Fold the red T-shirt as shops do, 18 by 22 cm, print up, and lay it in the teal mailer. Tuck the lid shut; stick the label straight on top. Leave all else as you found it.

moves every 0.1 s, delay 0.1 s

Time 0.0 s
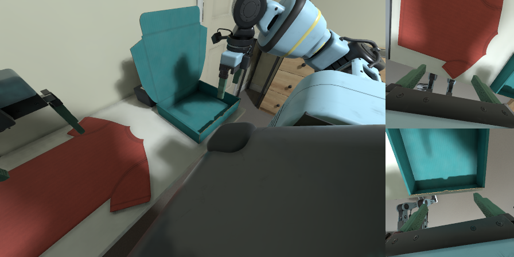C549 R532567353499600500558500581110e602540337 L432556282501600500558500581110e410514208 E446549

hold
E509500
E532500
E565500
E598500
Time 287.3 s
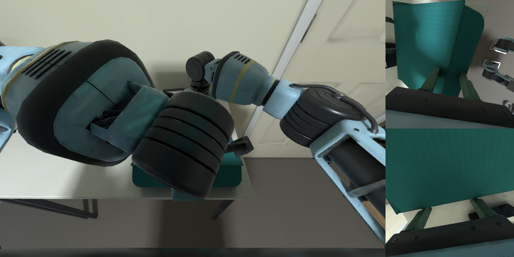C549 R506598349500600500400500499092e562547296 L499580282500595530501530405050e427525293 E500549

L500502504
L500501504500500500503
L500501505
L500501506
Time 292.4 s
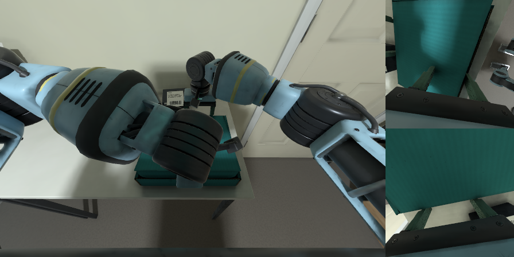C549 R506598350500600501400500500092e563547297 L499588291499594534501534406070e425530294 E500549

L500502499493500500503
L500502498493500500500
L500502497493500500503
L500503497492500500500
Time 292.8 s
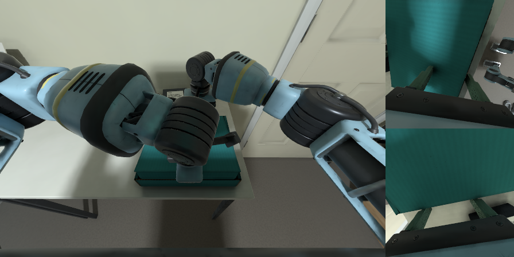C549 R506599349500600500400500499092e563547296 L499589290500597524501524403077e424532294 E500549

L500503497492500500500
L500503498493500500500
L500503498493500500503
L500503498493500500500
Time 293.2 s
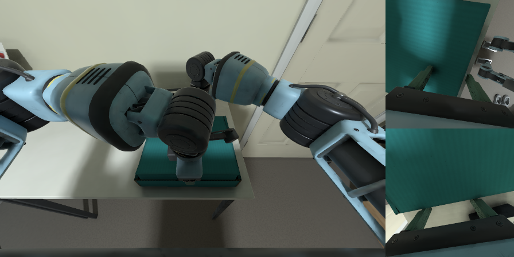C549 R506599349500600500400500499092e562548296 L499590289500599514501514401080e423535294 E500549

L500503499494500500500
L500503499495500500500
L500503499496500500500
L500503499497500500500
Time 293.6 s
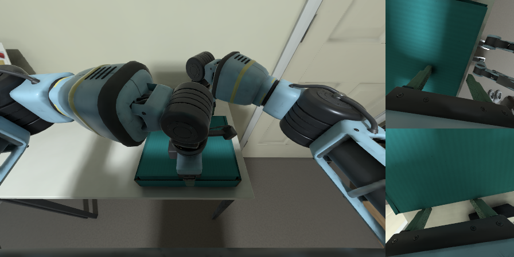C549 R506599349500600500400500499092e562548296 L499591288500600505501505400083e422537294 E500549

L500502499498500500500
hold
L500501500499500500500
hold
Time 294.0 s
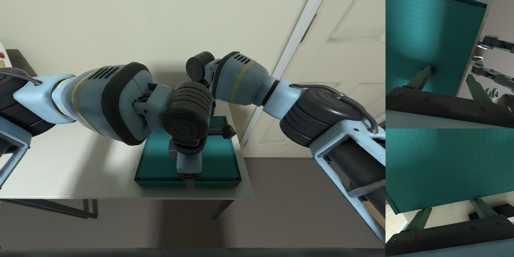C549 R506599349500600500400500499092e562548296 L499591288500600502501502400084e422538294 E500549

hold
hold
L500502500
hold
L500503500
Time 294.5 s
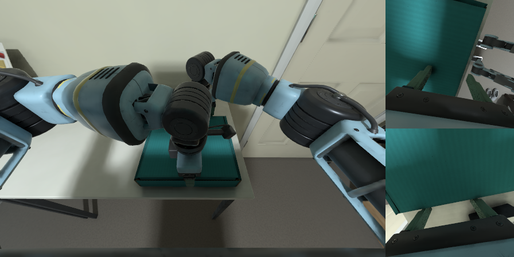C549 R506599349500600500400500499092e562548297 L499592288500600502501502400083e422538294 E500549

hold
L500503500
Le500498500
L500502500
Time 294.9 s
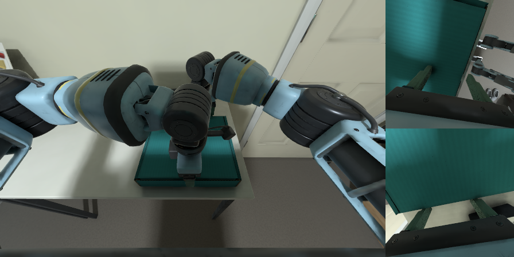C549 R506599349500600500400500499092e562547297 L499592288500600502501502400083e422538294 E500549

L500502500
L500503500
hold
L500502500
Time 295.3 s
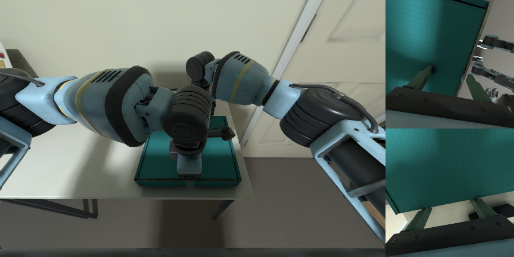C549 R506598349500600500400500499092e562547297 L499593288500600502501502400083e422538294 E500549

L500502500
L500503500
hold
L500502500
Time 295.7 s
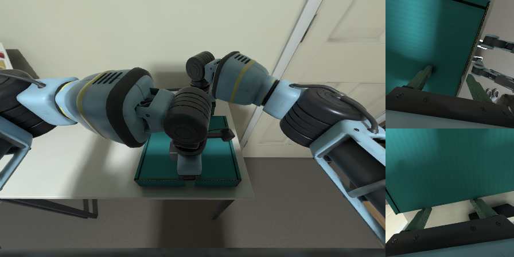C549 R506598349500600500400500499092e562547297 L499594288500600502501502400083e422538294 E500549

L500502500
L500503500
hold
L500503500
L500504500
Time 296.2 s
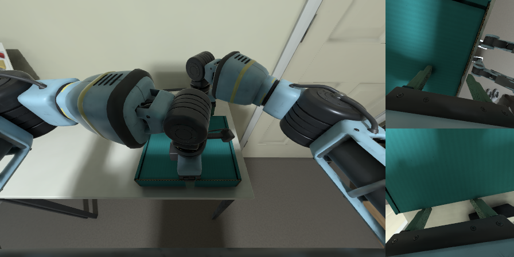C549 R506598349500600500400500499092e563547297 L499594288500600502501502400083e422539294 E500549

hold
L500500500
hold
hold
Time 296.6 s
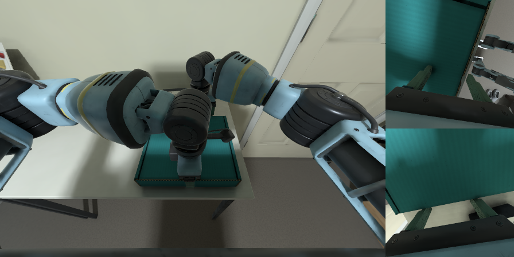C549 R506598349500600500400500499092e562547296 L499594288500600502501502400083e422539294 E500549

hold
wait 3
R500499501 L500499500
R500497501 L500498500
R500496501 L500497500
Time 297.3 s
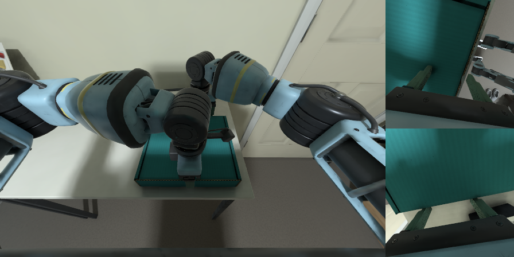C549 R506598349500600500400500499092e562547296 L499594288500600502501502400083e422539294 E500549

R500495501 L500496500
R500494501 L500494500
R500493501 L500493500
R500492501 L500492500500500500497
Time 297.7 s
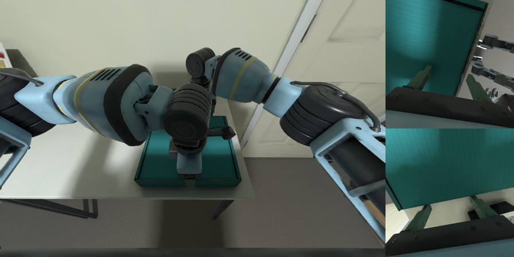C549 R506596350500600500400500499092e562546297 L499592288500600502501502400083e422538294 E500549

R500491501 L500491500
R500490501 L500490500
R500488500 L500488501498498498500
R500487500500500500494 L498487502496496496494
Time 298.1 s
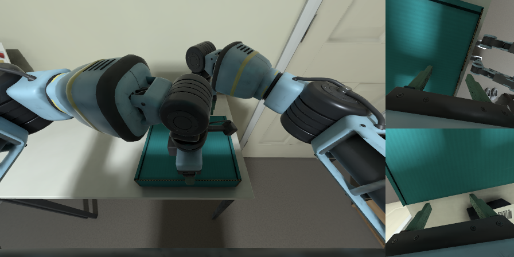C549 R506592350500600500400500499092e561544297 L499588288501600501501501400080e422536294 E500549

R500486500 L495485505495494494500
R501485499500500500494 L492484508493492493497
R503484498 L488483512492491492500
R505484497500500500494 L485483515493491491496
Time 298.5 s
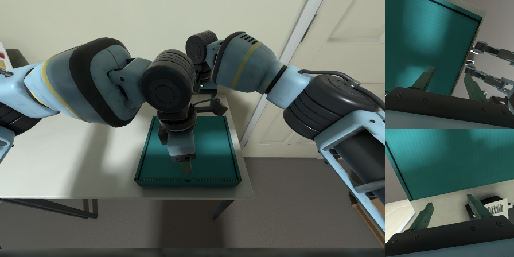C549 R506585350500600500400500499080e561541297 L496581291510599493511492401071e416536293 E500549

R505485495 L483485517493492492500
R506486495500500500495 L482486519492492492497
R506488495 L483489519492491492500
R506491494500500500495 L483491518493490491496
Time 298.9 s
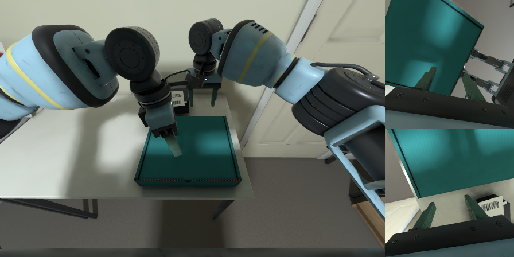C549 R509579348500600501400500499069e565539297 L489574299524596484522479405064e404538289 E500549

R505494492 L484493518492490490500e478507489
R505495490499500500495e511496499 L485495518491490490496
R506495489 L485495519491489490500
R507496488500500500494 L485495519491489489496
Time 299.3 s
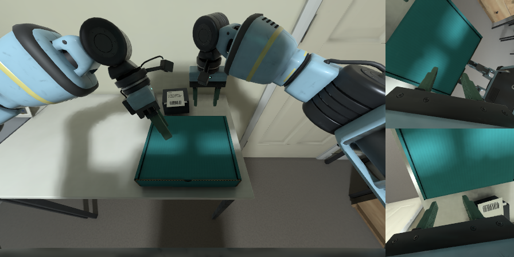C549 R511576344500600500400500499059e569537296 L482571307541588477532463413056e395542284 E500549

R507498486 L484496520490489489500
R506497486499500500495 L484496521490489489496
R506497487 L485496521491488490500
R506498488500500500495 L485496520491489490497
